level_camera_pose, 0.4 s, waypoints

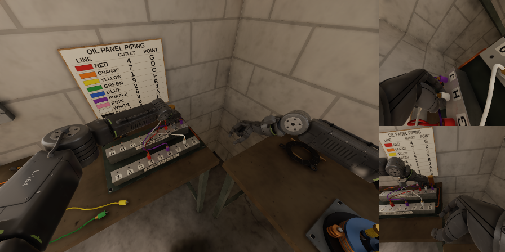R 170 394 365, -65 73 -22, -22 10 97, 17, tips 13 19 105, 13 60 105, 5 36 62, -8 34 56, -18 33 50. L -85 488 558, -20 96 20, -61 4 -79, 0, tips 6 -32 103, 14 -52 106, 6 -38 52, -8 -36 47, -19 -35 43. Base. Head 0 42. Camera 572, 0 67 74, 100 0 0
R542599341435573478478510597017t500500500i500500500m500500500r500500500l500500500 L479622390480596520439504421000t500500500i500500500m500500500r500500500l500500500 B500500500 E500500

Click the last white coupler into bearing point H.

R542599342435573478479510597016l500500499 L477625389479596519439502421000t511469483i507537478m500500501r500501501l501500500
